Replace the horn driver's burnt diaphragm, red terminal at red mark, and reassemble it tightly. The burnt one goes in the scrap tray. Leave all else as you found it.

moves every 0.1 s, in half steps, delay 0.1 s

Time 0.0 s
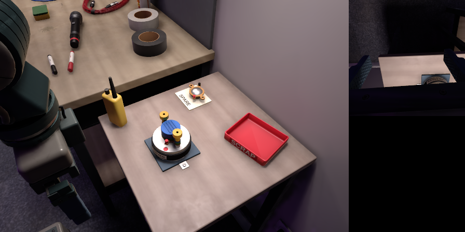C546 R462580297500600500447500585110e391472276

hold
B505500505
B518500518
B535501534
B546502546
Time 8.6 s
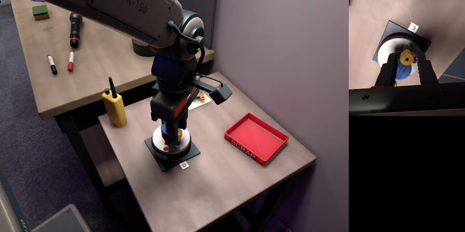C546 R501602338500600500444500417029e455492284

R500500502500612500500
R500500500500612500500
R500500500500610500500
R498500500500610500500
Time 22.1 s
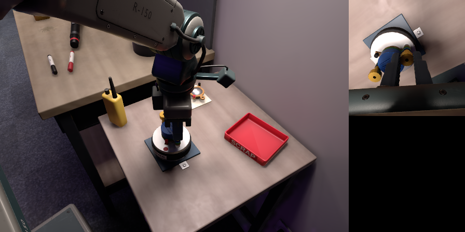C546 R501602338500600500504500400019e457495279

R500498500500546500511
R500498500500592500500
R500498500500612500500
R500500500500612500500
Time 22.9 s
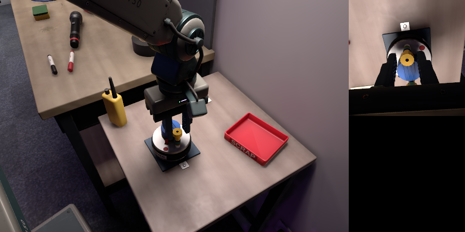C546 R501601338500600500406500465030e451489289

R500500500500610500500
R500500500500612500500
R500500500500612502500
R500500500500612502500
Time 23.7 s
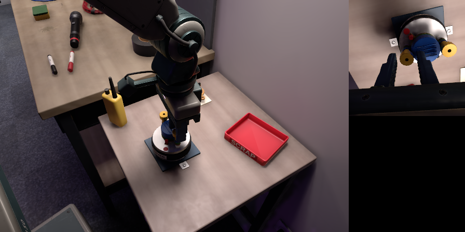C546 R501602338500600500472500596030e444486303

R500500500500612500500
R498500500500612500500
R500500500500612500500
R500500500500612502500
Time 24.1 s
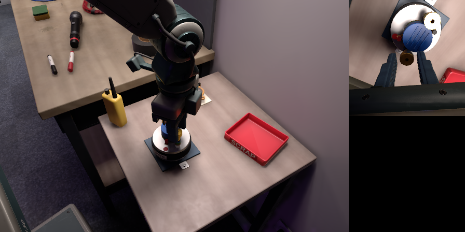C546 R501602338500600500551500586030e442485308

R500500500500612502500
R500500500500610500500
R500500500500610500500
R500500500500612500500e491502521
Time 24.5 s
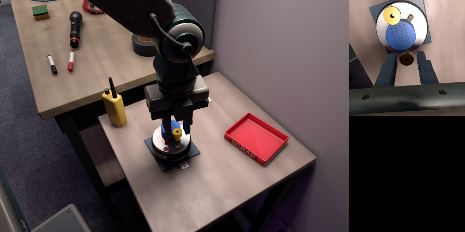C546 R501601338500600500598500522030e439485314

R500500500498612500500
R500500500498604500500
R500500500500566500500
hold
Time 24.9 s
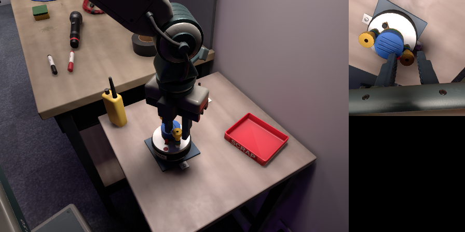C546 R501602338500600500585500448030e437486319

R500500500500504500500
hold
R500500500
R500498498500492500470
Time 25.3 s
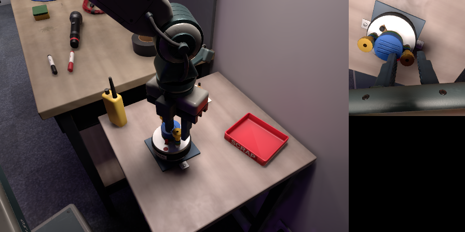C546 R501602338500600500583500444030e436486320

R500498500500454500500
R500500500500412500500
R500500500500392500500
R500500500500388500500
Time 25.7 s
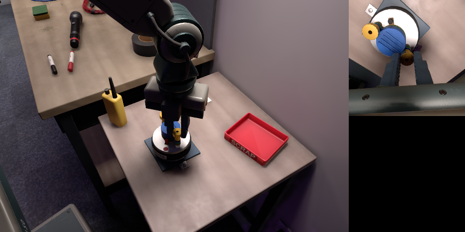C546 R501602338500600500599500483020e437486318

R500500500502388500500
R500500500502388500500e514498467
R500500500500388500500
R500500500500388500500
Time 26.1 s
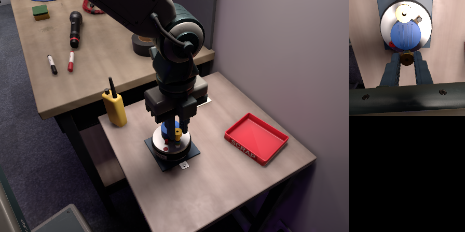C546 R501602338500600500579500561020e440485312

R500498500502390500500
R500498500502390500500
R500498500502388500500
R500498500502388500500
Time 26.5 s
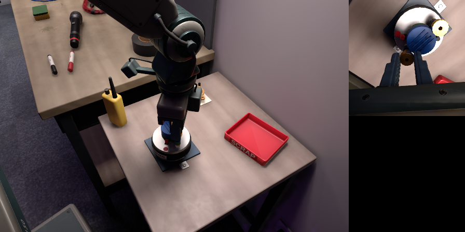C546 R501602338500600500510501599020e442485307

R500498500502388500500e516504466
R500498500502388500500
R500498500502388500500
R500498500502388500500
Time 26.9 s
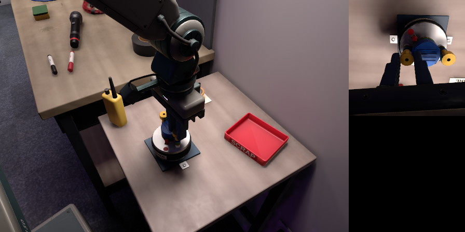C546 R501602338500600500434500575020e445486300

R500498500500388500500
R500498500500390500500
R500498500500390500500
R500498500500388500500e518512464
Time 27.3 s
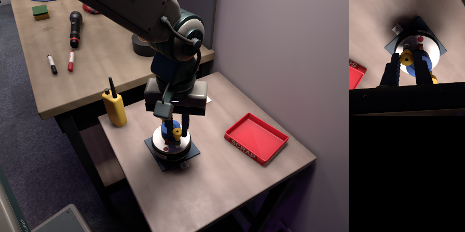C546 R501602338500600500400500503020e448487295

R500498500500388500500
R500498500500388500500
R500498500500388500500
R500498500500388500500
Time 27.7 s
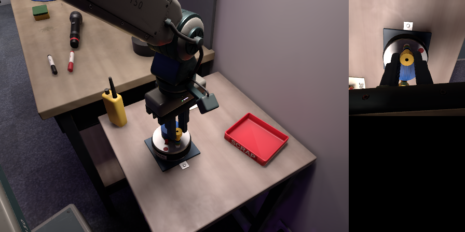C546 R501602338500600500430500428020e452490288

R500498500500388500500
R500498498500396500500
R500498498500434500500
hold
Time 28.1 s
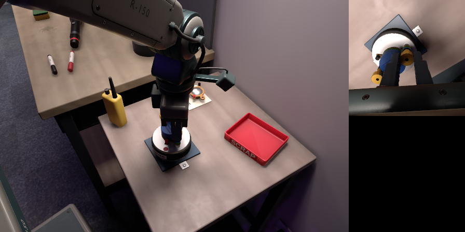C546 R501602338500600500499500400020e456494281

hold
R500498500500500500500
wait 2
R500494500
R500490500
R500500500
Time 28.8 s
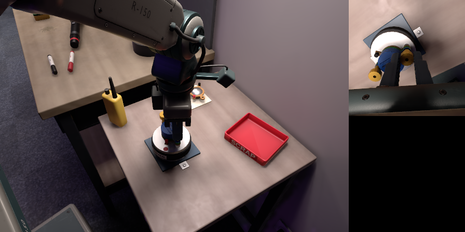C546 R501602338500600500504500400020e457494280

hold
hold
hold
hold
hold
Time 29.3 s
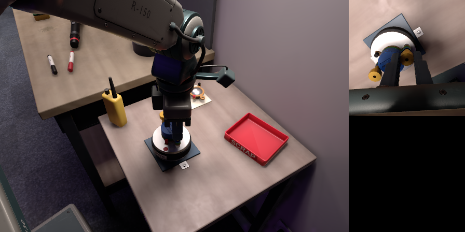C546 R501602338500600500504500400020e457494280

R500500500500546500510
R500500500500592500500
R500500500500610500500
R500498498500612500500
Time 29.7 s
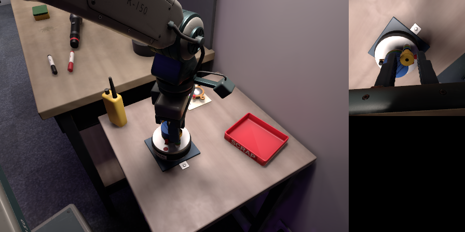C546 R501602338500600500462500407030e455492283

R500498500500612500500
R500500500500612500500
R500500500500612500500
R500500500500612502500
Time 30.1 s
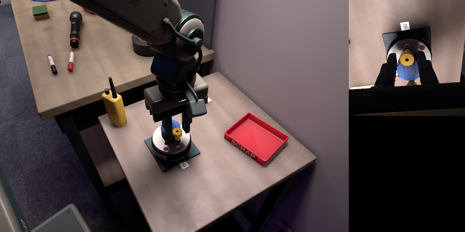C546 R501602338500600500406500465030e450489291

R500500500500610502500
R500500500500610500500e487494523
R500498500500612500500
R500500500500612500500
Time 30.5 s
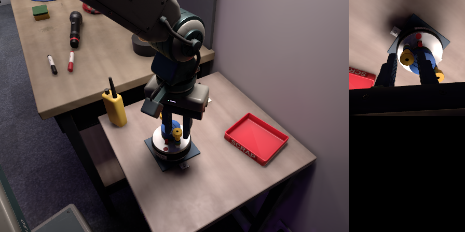C546 R501601338500600500410500544030e447487297

R500500502500612500500
R500500500500612500500
R500500500500612500500
R500500500500610502500
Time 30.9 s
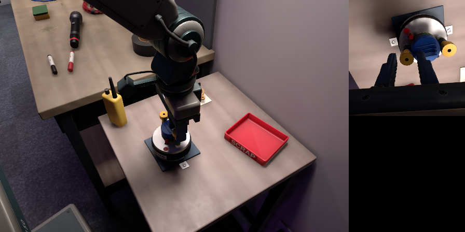C546 R501601338500600500472500596030e444486303

R500500500500610502500
R500500498500612500500
R500500500500612500500
R498500500500612500500e491500521
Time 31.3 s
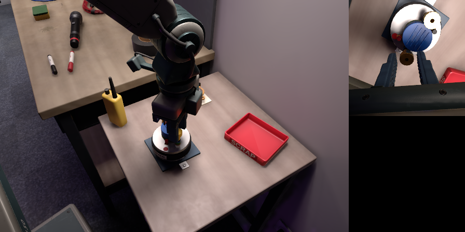C546 R501601338500600500551500586030e441485309

R500500500500612502500
R500500500500610500500
R500500500498610500500
R500500500500612500500
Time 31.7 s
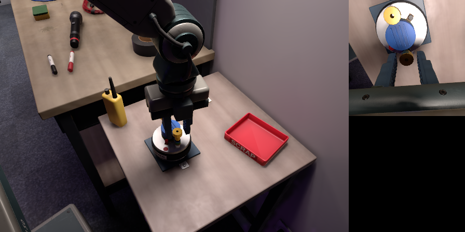C546 R501601338500600500598500522030e439485313

R500500500500612500500
R500500500500604500500
R500498500500566500500
R500498500500524500500
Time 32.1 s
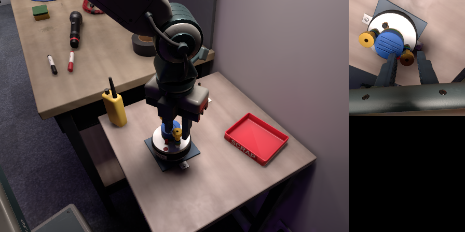C546 R501601338500600500585500448030e436486319

R500500500
hold
R500500500500492500470
R500500500500454500500
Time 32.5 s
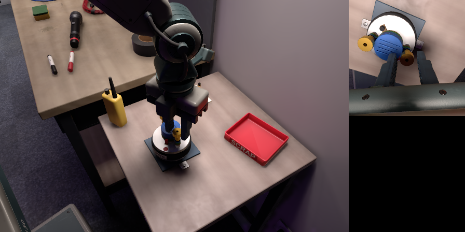C546 R501601338500600500583500445030e436486320

R500500500500414500500
R500500500500392500500e514496467
R500500500500388500500
R500500500500388500500
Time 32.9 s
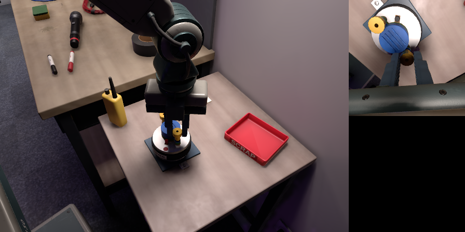C546 R501601338500600500600500504020e438485316

R500500500500388500500
R500500500500388500500
R500498498500388500500
R500498500500388500500
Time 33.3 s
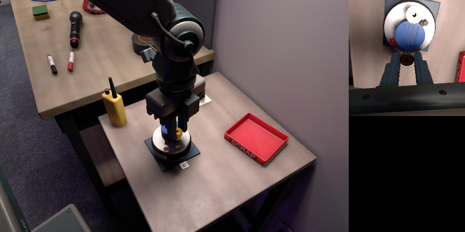C546 R501601338500600500565500576020e440485311

R500500500502390500500
R500500500502390500500
R500500500500388500500
R500500500500388500500e516504470
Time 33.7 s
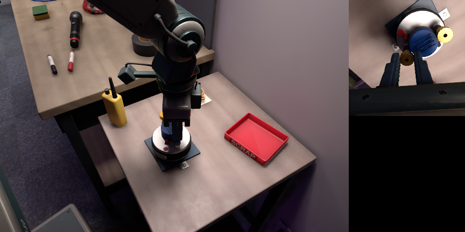C546 R501601338500600500489500599020e442485306

R500500500500388500500
R500498500500388500500
R500498500500388498500
R500500500500390500500
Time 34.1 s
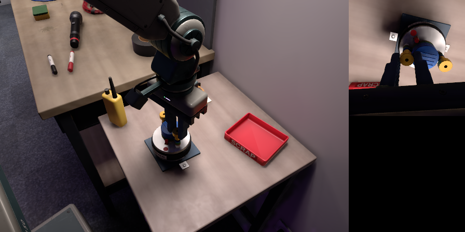C546 R501601338500600500420500560020e446486300

R500500500500390500500
R500500500500388500500
R500498500502388500500e519512462
R500500500502388500500
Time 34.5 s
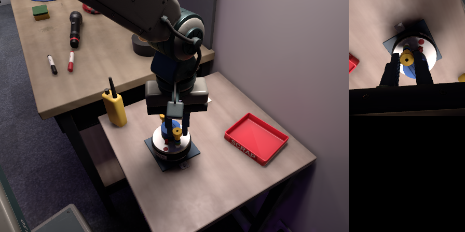C546 R501601338500600500402500482020e448487294

R500500500500388500500
R500500500500388500500
R500500500500388500500
R500500500500390500500
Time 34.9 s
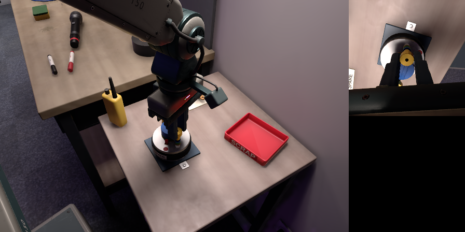C546 R501601338500600500447500415020e453490287

R500500500500396498500
R500498500502434500500e516514472
R500498500502476500500
hold
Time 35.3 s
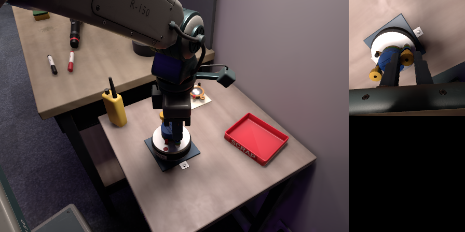C546 R501601338500600500503500400020e456494280

hold
hold
R500496500
R500494500
R500494500
